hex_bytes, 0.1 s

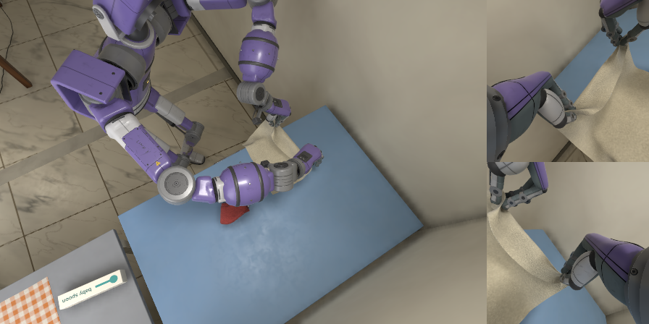R 241 882 350, 40 91 10, 57 -33 75, 0, tips 15 30 123, 20 44 123, 5 43 124, -12 47 122. L 134 897 507, 0 100 0, -98 0 -19, 0, tips 16 -29 123, 22 -42 123, 4 -44 124, -13 -46 121. Base. Camera 1785, 1 93 36, 100 -1 0

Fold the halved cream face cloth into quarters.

7F77CD78081B7FC7F8FFF80080080080080080080080080080080080082284C7A9800800800FFF800800800800800800800800800800800800800800800
